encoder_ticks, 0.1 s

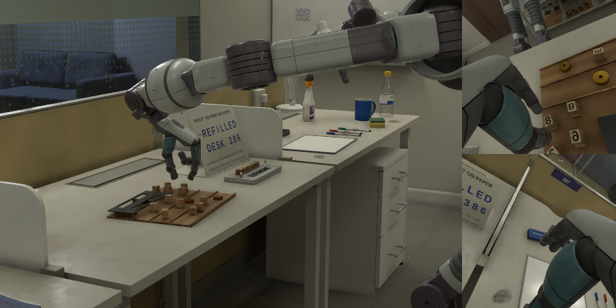R joints 77 55 -34 129 52 -97 51, 648 -248 288, 0 0 -100, 100 0 0, 119, tips 21 -14 152, 30 130 154, 6 130 155. L joints 108 44 -95 57 116 -102 -137, 753 411 59, 1 0 -100, 86 52 0, 14, tips 22 -34 153, 23 -82 155, 9 -54 92. Torso joints 420. Base. Camera -602 2032 555, 58 -79 -20, -81 -59 0
2927,2677,1656,3517,2636,941,2626,119,21,-14,152,30,130,154,6,130,155,3271,2546,967,2694,3364,892,495,14,22,-34,153,23,-82,155,9,-54,92,420,0,0,2048

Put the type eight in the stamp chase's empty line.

2927,2677,1656,3517,2636,940,2626,119,21,-14,152,30,130,154,6,130,155,3269,2550,968,2701,3363,895,497,14,22,-34,153,23,-82,155,9,-54,92,420,0,0,2048
